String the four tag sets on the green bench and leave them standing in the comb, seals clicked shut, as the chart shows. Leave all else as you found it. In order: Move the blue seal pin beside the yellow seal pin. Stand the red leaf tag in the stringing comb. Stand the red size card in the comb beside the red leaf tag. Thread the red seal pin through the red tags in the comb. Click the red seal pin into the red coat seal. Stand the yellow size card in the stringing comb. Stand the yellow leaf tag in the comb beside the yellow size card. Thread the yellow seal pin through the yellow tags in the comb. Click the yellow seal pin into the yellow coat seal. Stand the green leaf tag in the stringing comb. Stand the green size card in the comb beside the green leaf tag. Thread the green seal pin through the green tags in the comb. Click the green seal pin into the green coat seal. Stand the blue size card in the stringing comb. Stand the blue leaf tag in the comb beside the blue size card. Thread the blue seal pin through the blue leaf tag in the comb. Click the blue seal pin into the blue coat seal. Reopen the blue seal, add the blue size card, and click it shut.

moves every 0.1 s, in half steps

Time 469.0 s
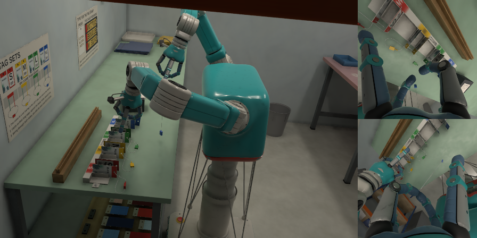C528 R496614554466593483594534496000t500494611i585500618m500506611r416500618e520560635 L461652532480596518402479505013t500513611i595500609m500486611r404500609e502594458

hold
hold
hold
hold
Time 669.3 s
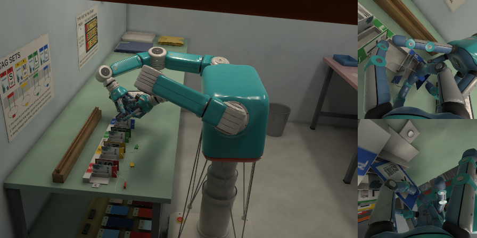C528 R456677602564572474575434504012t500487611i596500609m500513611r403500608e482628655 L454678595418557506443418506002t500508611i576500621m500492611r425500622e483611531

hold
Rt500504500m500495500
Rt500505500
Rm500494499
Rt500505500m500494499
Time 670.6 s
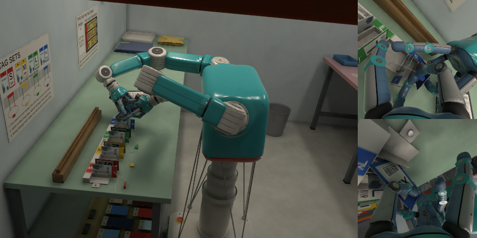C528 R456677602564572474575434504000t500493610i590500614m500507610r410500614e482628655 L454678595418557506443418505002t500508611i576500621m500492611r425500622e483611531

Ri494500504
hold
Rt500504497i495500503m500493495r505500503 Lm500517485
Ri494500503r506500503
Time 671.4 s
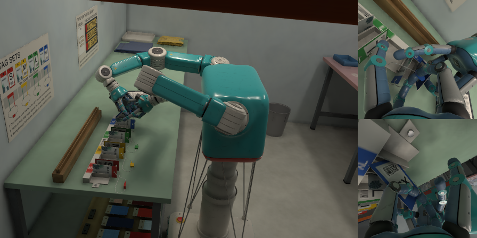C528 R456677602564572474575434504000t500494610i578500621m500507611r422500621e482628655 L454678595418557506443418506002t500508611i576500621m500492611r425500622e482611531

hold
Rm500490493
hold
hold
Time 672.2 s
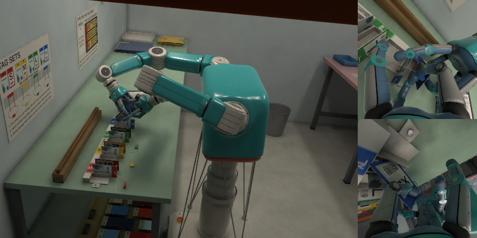C528 R456677602564572474575434504000t500494611i576500621m500506611r424500622e482628655 L454678595418557505443418505002t500508611i576500621m500492611r425500622e483611532

L503498503
L503498503
hold
hold
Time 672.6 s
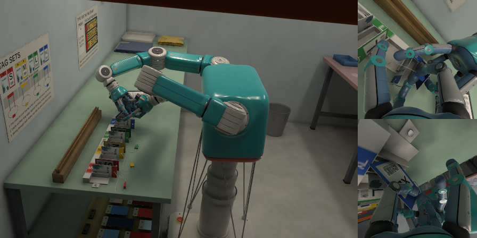C528 R456677602564572474575434504000t500494611i576500621m500506610r424500622e482628655 L454678595418557505443418505002t500508611i576500621m500492611r425500622e483611532

hold
hold
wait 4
Rt500503498m500495497 L503498501
R502498499t500499500m500500501 L503498497e503494501
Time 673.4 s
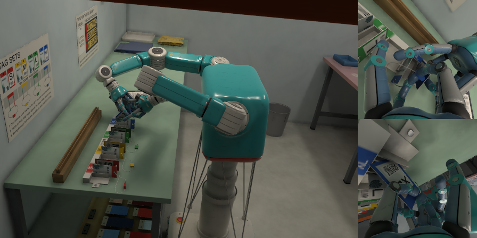C528 R456677602564572474575434504000t500494611i576500621m500506610r424500622e482628655 L454678595418557505443418505002t500508611i576500621m500492611r425500622e483611532

Rt500498500m500502500
R501496502t500497499m500503499 L502496499
R499492503t500497499m500504499
R495490504t500496500i507500497m500505500r493500497
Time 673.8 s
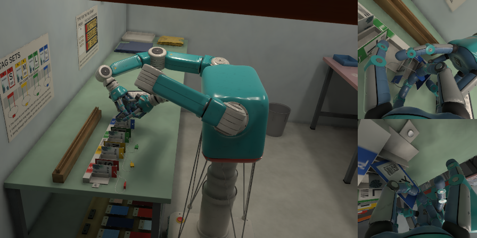C528 R456677602564572474575435504005t500490610i576500621m500509610r424500622e482628656 L454678595418557506443418506002t500508611i576500621m500492611r425500622e483610532

R493488505i513500493r488500493
R492486506r488500493
R490484507i511500493r490500494 L501498497
R492484506i510500493r490500493 L501496493
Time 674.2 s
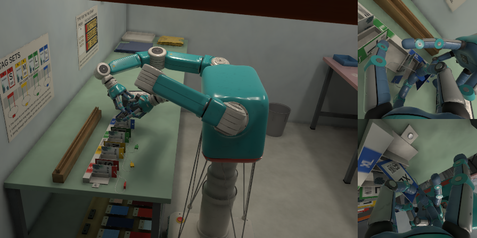C528 R454674603564572474575434504012t500488611i588500615m500513611r412500615e482628654 L454678595418557506443418506002t500508611i576500621m500492611r425500622e483610532

R493486505 L500496489
R495490504i504500496r497500497 L501496487
Ri502500498r497500497 L501498487
Ri502500498r497500497 L502498488
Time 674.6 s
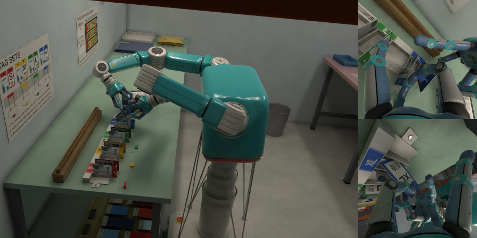C528 R452673604564572474575434504012t500488611i594500611m500513611r408500612e482627653 L454678592418557506443418506002t500508611i576500621m500492611r425500622e482609529

Ri502500498r494500495 L502496488
L502496488
Rr497500497 L500496489
Rr498500498 L501496493
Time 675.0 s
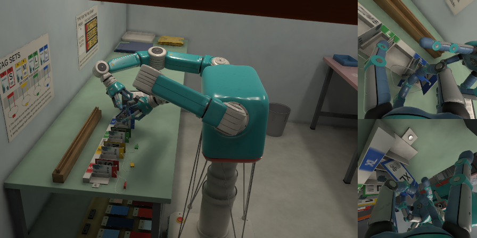C528 R452673604564572474575434504012t500487611i593500611m500513611r404500609e482627653 L454677590418557506443418506002t500508611i576500621m500492611r425500622e482609527

Ri502500498
Rr497500497
hold
Ri502500498
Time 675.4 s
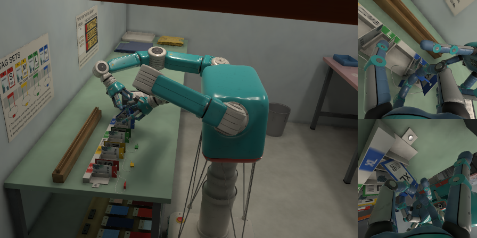C528 R452673604564572474575434504012t500487611i592500612m500513611r406500610e482627653 L454677589418557506443418506002t500508611i576500621m500492611r425500622e482609527

Ri504500496r498500498
L502498499
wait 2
R496490502 L503496497
R490482502 L505494496
R486478497 L505494496
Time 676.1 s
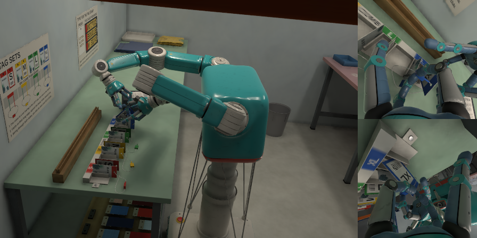C528 R451671605564572474575434504012t500487611i592500612m500513611r406500611e481627651 L454677589418557506443418506002t500508611i576500621m500492611r425500622e482609526

R487478490 L505494496
R493482477502498499500
R501488467
R510500467503498501500
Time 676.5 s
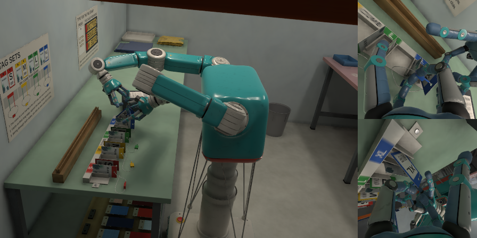C528 R449668600565572475575434504012t500487611i592500612m500513611r406500611e481627643 L454677588418557506443418506002t500508611i576500621m500492611r425500622e482608526

R517510478503498501500
R522518484
R522520491
R521518493
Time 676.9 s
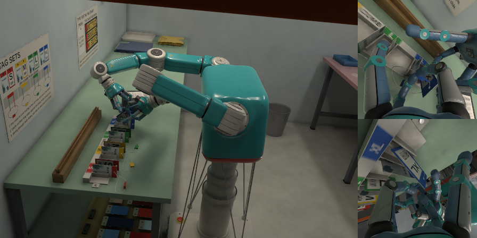C528 R453672596565573476575434504012t500487611i592500612m500513611r406500611e481627645 L454677588418557506443418506002t500508611i576500621m500492611r425500622e482608526

R517516495
R515514494
R512508497
R510504498
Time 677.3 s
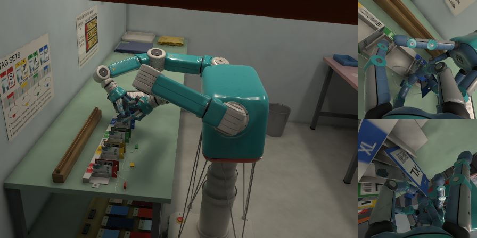C528 R456675595565573476575434504012t500487611i592500612m500513611r406500611e481628649 L454677588418557506443418506002t500508611i576500621m500492611r425500622e482608526

R507502497
R504500498
hold
hold
R502500499
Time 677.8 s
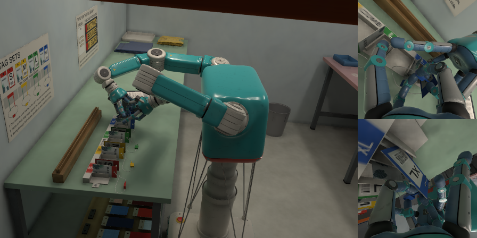C528 R457676595565573476575434504012t500487611i592500612m500513611r406500611e481629649 L455677588418557506443418506002t500508611i576500621m500492611r425500622e482608526

R500504500
hold
hold
Rt500504500m500496500
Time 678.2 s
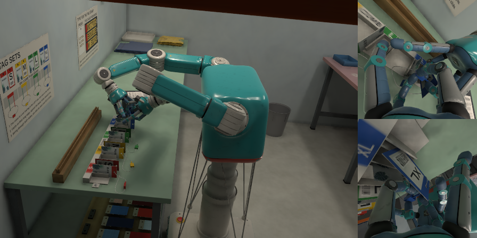C528 R457677595565573476575434504012t500487611i592500612m500513611r406500611e481629649 L454677588418557506443418506002t500508611i576500621m500492611r425500622e482608526

Rt500505500m500495500
Rt500505500m500495500
Rt500505500m500495500
Rt500505500m500499500
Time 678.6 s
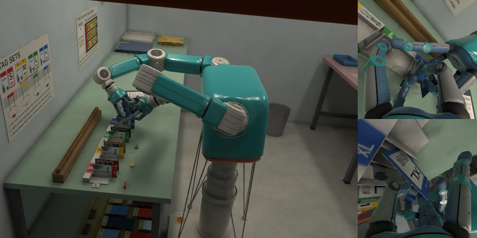C528 R457677595565573476575434504003t500492611i592500612m500509612r406500611e481629649 L454677588418557506443418506002t500508611i576500621m500492611r425500622e482608526

Rt500500499m500498498
Rt500501497i503500498m500494495r499500499
Rt500503496i499500500m500491493r502500502
Ri496500503m500492495r505500504
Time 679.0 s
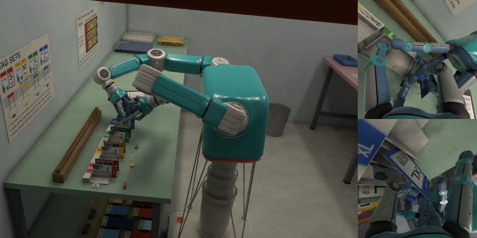C528 R457677595565573476575434504000t500494610i593500612m500507610r407500611e481629649 L454677588418557506443418506002t500508611i576500621m500492611r425500622e482608526

Ri495500504m500494496r506500504
Ri495500504r506500504
Ri494500504m500494496r506500504 Lt500487488m500517486
Rr506500504
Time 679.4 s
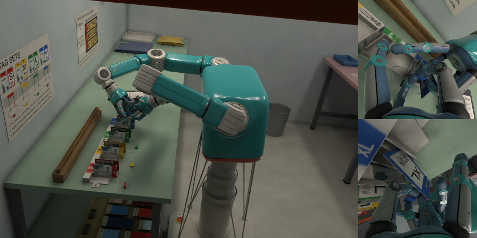C528 R457677595565573476575434504000t500494610i588500615m500507610r413500616e481629649 L454677588418557506443418506002t500508611i576500621m500492611r425500622e482608526

Ri496500503r506500503
Ri495500503r505500503
hold
Ri499500500m500493495r504500502
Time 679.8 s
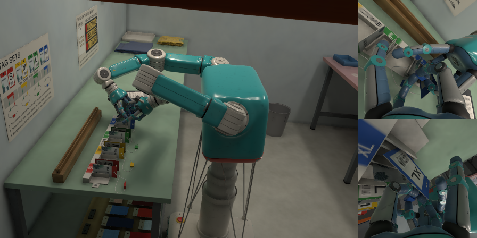C528 R457677595565573476575434504000t500494610i581500620m500507611r420500620e481629649 L454677588418557506443418506002t500508611i576500621m500492611r425500622e482608526

Ri499500500r503500501
Ri499500501
Rt500506496i497500501m500491493r501500500
R503498501t500509493i499500501m500485488
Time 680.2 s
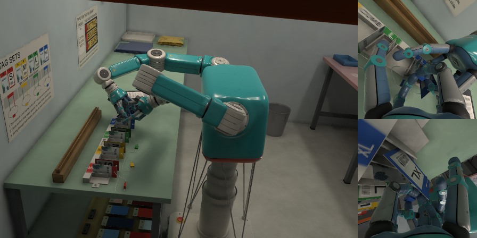C528 R457677595565573476575434504000t500495610i579500621m500507610r423500621e481629649 L454677588418557506443418506002t500508611i576500621m500492611r425500622e482608526

R504496500t500510492i501500499m500484486
Ri499500500r501500500
Ri500500499
Ri498500501
Ri497500501r500500501
hold
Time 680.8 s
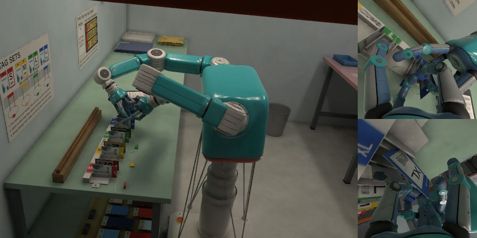C528 R457677595565573476575434504000t500495610i578500621m500506610r424500621e481629649 L455677588418557506443418506002t500508611i576500621m500492611r425500622e482608526

R502498499
R501498497 L501498502
R500498496 L502498504
R502496495
